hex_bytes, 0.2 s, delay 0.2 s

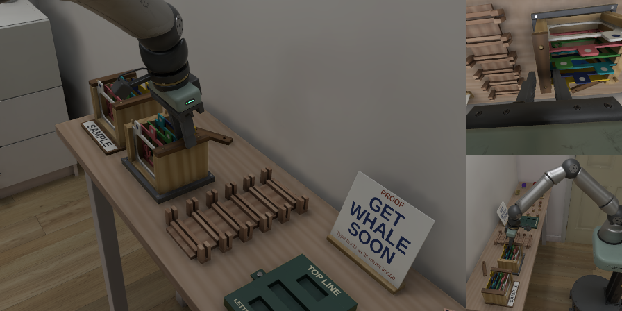R -78 492 770, 15 98 11, -57 0 82, 27. Camera 612, 1 57 82, 100 -2 0

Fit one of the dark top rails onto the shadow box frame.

8CC7FF7D67F68007E3C13
